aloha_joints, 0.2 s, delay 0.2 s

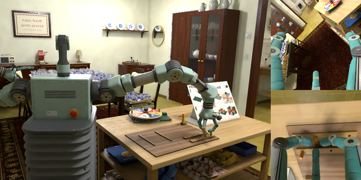R joints 24 115 -86 64 -52 66 11, 61 -805 49, 0 0 -100, 11 99 0, 22, tips 0 -19 133, 16 9 132, -16 9 133. L joints 33 59 11 106 -93 102 -166, 436 310 297, 39 -85 -35, -92 -33 -21, 142, tips 0 82 147, 71 -41 147, -71 -41 147. Torso joints 297. Base. Camera -1226 -270 572, 97 -9 -20, -8 -100 2
[0.574, 1.035, 0.196, 1.842, -1.630, 1.780, -2.891, 1.00, 0.000, 0.082, 0.147, 0.071, -0.041, 0.147, -0.071, -0.041, 0.147, 0.412, 2.012, -1.494, 1.122, -0.909, 1.154, 0.184, 0.15, 0.000, -0.019, 0.133, 0.016, 0.009, 0.132, -0.016, 0.009, 0.133, 0.297, 0.000, 0.000, 0.000]

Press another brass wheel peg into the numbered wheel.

[0.574, 1.035, 0.196, 1.842, -1.630, 1.780, -2.891, 1.00, 0.000, 0.082, 0.147, 0.071, -0.041, 0.147, -0.071, -0.041, 0.147, 0.429, 1.971, -1.530, 1.118, -0.894, 1.103, 0.202, 0.08, 0.000, -0.013, 0.133, 0.012, 0.007, 0.132, -0.012, 0.007, 0.133, 0.297, 0.000, 0.000, 0.000]
